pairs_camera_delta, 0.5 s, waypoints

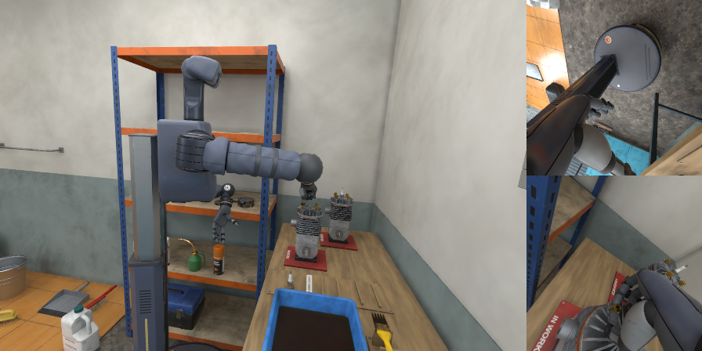R 192 142 1215, -5 98 18, 28 -16 95, 2, tips 17 34 106, 19 58 109, 6 44 63, -10 42 57, -22 41 51. L -157 267 1182, 40 56 -72, 64 -74 -22, 96, tips 15 12 123, 21 -106 124, 4 -106 125, -13 -107 122, -28 -104 102. Base. Camera 602, 5 -98 -18

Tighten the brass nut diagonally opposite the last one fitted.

R: position x=+0 y=+1 z=-1 rotation rx=-2.0 ry=+29.3 rz=+5.2 grip=-2 thumb thumb_x=+3 thumb_y=+22 thumb_z=-15 index index_x=+6 index_y=-23 index_z=-19 middle middle_x=+0 middle_y=+1 middle_z=-1 ring ring_x=-1 ring_y=+1 ring_z=-1 little little_x=+0 little_y=+1 little_z=-1 | L: position x=+0 y=+0 z=+0 | base forward=+0 left=+0 turn_left=+0.0
